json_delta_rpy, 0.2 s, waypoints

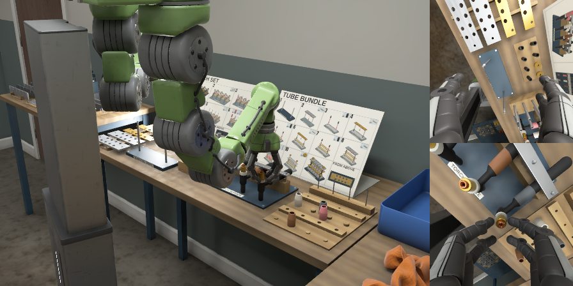R 449 13 952, 0 0 -100, 93 -38 0, 22, tips 18 -19 147, 18 19 146, -18 17 145, -18 -17 146. L 301 589 1068, 0 0 -100, 100 -9 0, 126, tips 18 74 147, 18 -74 147, -18 -74 147, -18 74 147. Base. Camera -263 -995 1529, 44 82 -35, 88 -48 0

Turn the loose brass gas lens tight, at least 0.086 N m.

{"right": {"position": {"x": 5.7, "y": -0.8, "z": 0.3}, "rotation": {"roll": 0.0, "pitch": 0.1, "yaw": 18.1}, "thumb": {"thumb_x": 0.0, "thumb_y": 0.6, "thumb_z": 0.0}, "index": {"index_x": 0.0, "index_y": -0.1, "index_z": 0.0}, "middle": {"middle_x": 0.0, "middle_y": 1.9, "middle_z": 0.6}, "ring": {"ring_x": 0.0, "ring_y": -1.9, "ring_z": 0.6}}, "base": {"forward": 0.1, "left": 0.0, "turn_left": 0.0}}
